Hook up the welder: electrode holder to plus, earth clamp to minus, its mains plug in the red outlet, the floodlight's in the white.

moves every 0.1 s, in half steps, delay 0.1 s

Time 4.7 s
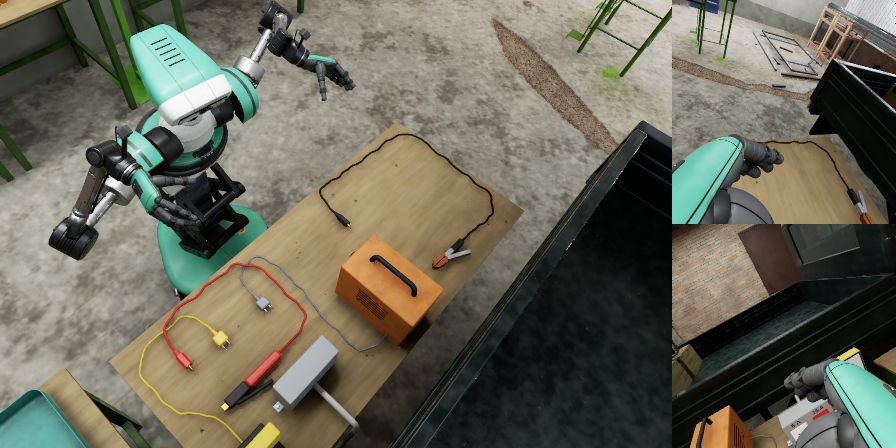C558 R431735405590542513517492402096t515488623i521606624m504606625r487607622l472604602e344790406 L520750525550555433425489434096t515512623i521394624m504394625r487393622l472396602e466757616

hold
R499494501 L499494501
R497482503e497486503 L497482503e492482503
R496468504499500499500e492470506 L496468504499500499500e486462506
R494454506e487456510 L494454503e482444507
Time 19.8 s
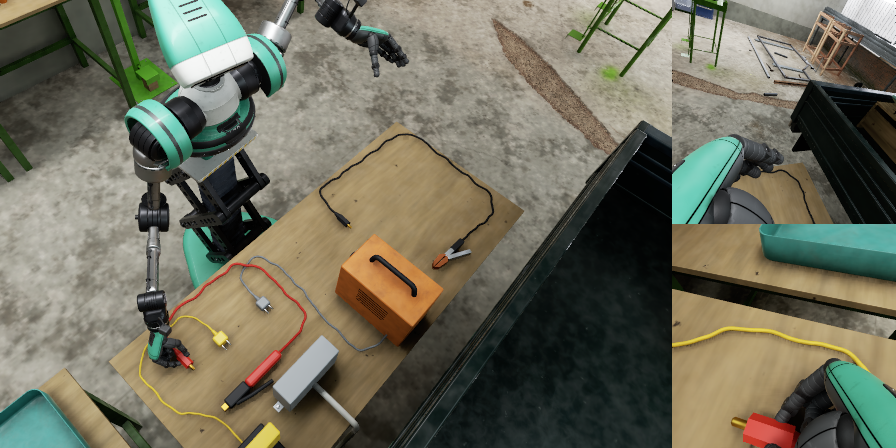C558 R414853344559580491439537430008t515529624i516561625m506544566r490540559l479540554e380825447 L553712512550555433426489434096t515512623i521394624m504394625r487393622l472396602e489710605

R505430504t504527490i504476489r500501498l500501498e494492482
R514420512t503519494i502483494m500501498
R535436533t503520494r500501499l500501499
R556462551t504524492i504479492m500501499r499502499
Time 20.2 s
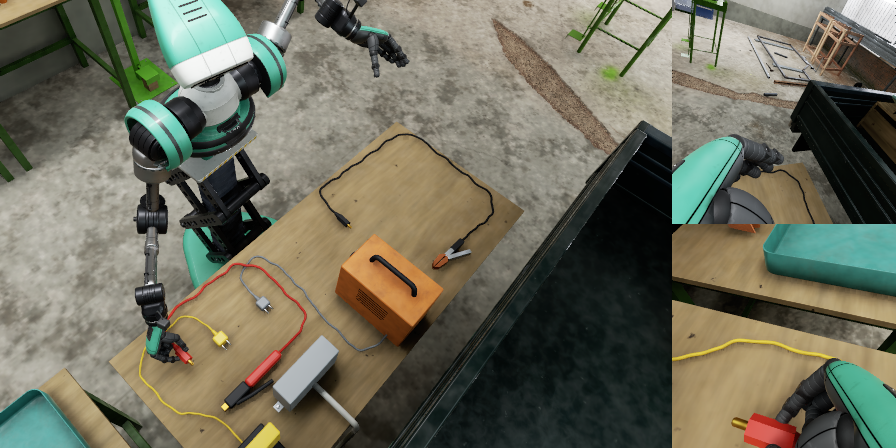C558 R416841345559580491438537430009t514529624i515561625m507544563r490542556l478541551e380824444 L553712512550555433426489434096t515512623i521394624m504394625r487393622l472396602e489710605

R576486565501502498500t505527490i505475489
R584496572t505530488i505472487e509510529
R588500575t506533486i506469485e493506523
R587502577t506535485i506468484e488502514
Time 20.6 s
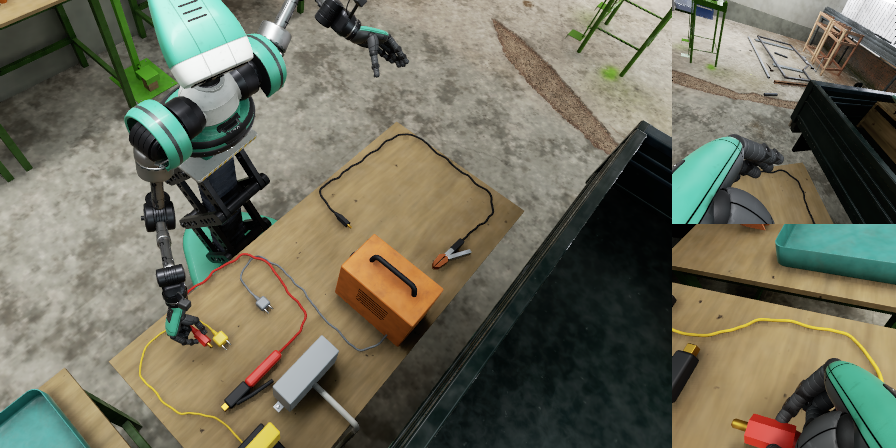C558 R430836357559580490438537431009t514529624i515561625m507545562r490543555l478542551e384826449 L553712512550555433426489434096t515512623i521394624m504394625r487393622l472396602e489710605

R588502575e498502509
R585502576t507534485e509502508
R588502575501500498500e511500496
R588502575501502498500e521502497
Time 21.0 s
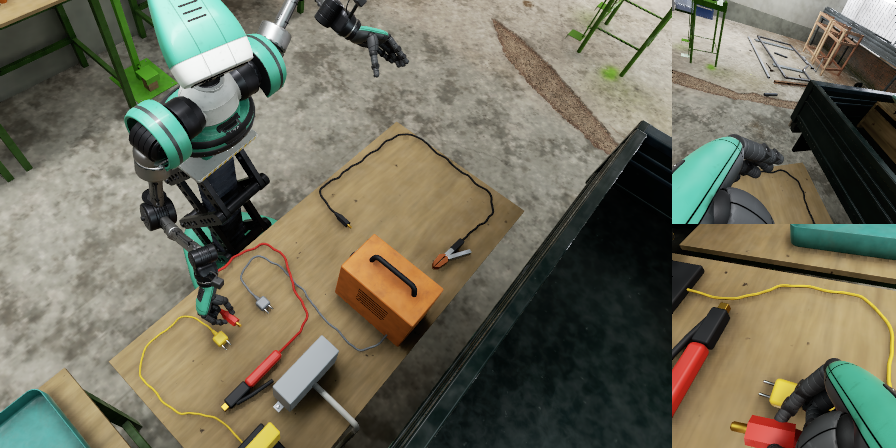C558 R446837371559580489437536431008t513530624i517561625m507545562r490543555l478542551e383827452 L553712512550555433426489434096t515512623i521394624m504394625r487393622l472396602e489710605

R588500575e526500491
R587500577503500500500e533498489
R585502576e541498493
R585502576e546498487
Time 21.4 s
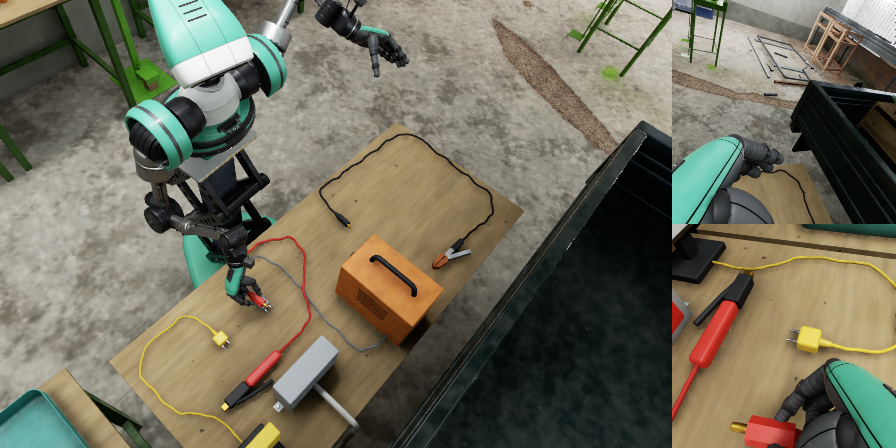C558 R464837387559580488436536432008t513530624i517562625m507545562r490543555l478542551e388827450 L553712512550555433426489434096t515512623i521394624m504394625r487393622l472396602e489710605

R587500577501500498500t509534485i505467483e548494478
R587502577501502498500e554490477
R587502577e561486478
R587502577e569486496
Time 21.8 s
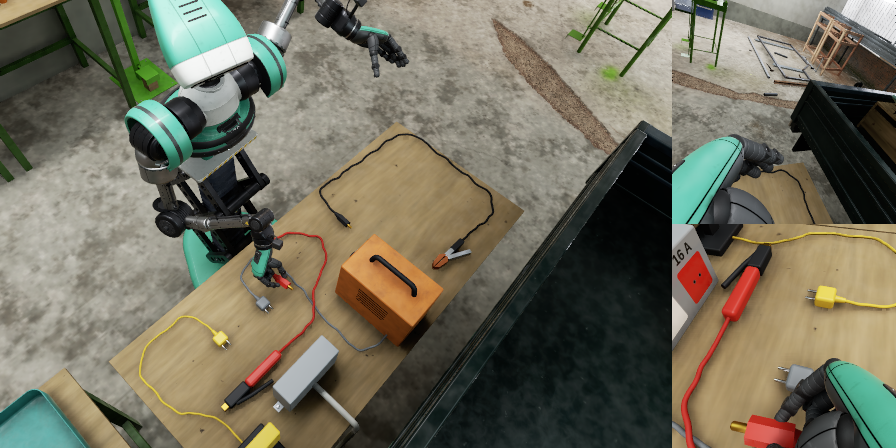C558 R482838403558580488436537432008t513530624i517562625m507545562r490543555l478542551e398826447 L553712512550555433426489434096t515512623i521394624m504394625r487393622l472396602e489710605

R585500576502500501500e576488515
R585500576e579486531
R586502569e576482534
R585502557501500498500e574474518
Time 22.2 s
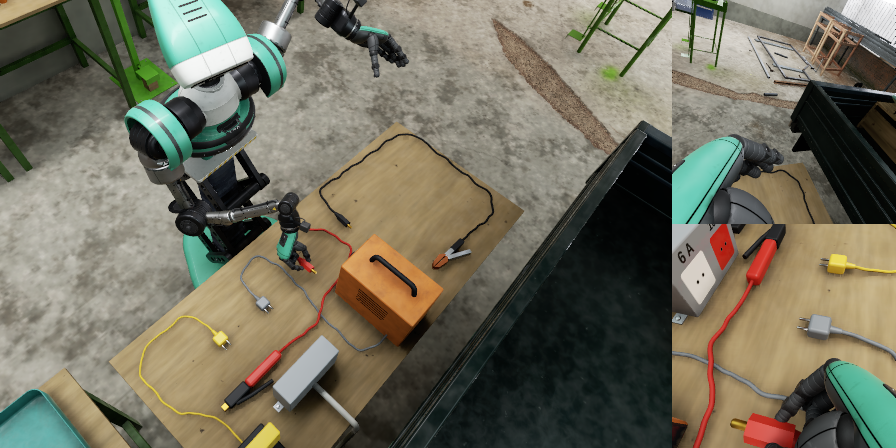C558 R503839420558581487435536433009t515530624i516561625m507545562r490543555l478542551e414823449 L553712512550555433426489434096t515512623i521394624m504394625r487393622l472396602e489710605

R577506527e563468488
R566510496e551464468
R546510477e535470472
R529506475e520480486
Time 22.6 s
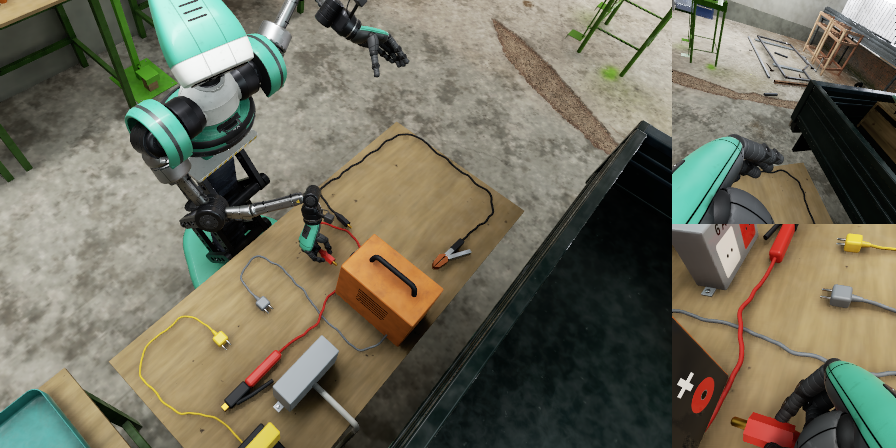C558 R519840426558580487435536433009t516530624i516561625m507545562r490543555l478542551e428816448 L553712512550555433426489434096t515512623i521394624m504394625r487393622l472396602e489710605

R513504485501500498500e508492494
hold
hold
hold
